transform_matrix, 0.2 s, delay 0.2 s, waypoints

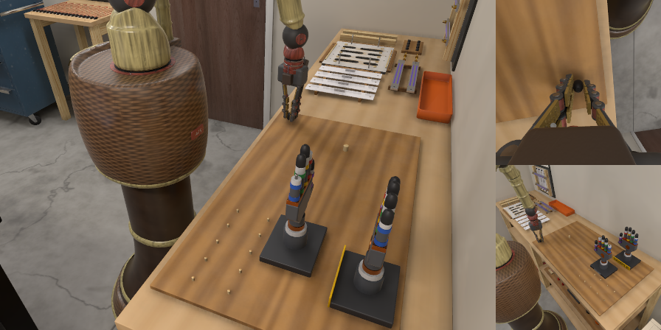R 360 355 43, 0 0 -100, -100 9 0, 18. Base. Camera 783 -794 693, -37 72 -58, 89 46 0
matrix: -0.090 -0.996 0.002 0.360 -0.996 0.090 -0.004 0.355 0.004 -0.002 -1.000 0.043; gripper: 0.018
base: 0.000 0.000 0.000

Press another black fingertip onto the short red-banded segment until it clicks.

matrix: -0.091 -0.996 -0.001 0.385 -0.996 0.091 -0.008 0.299 0.008 0.001 -1.000 0.110; gripper: 0.014
base: 0.001 0.000 0.000
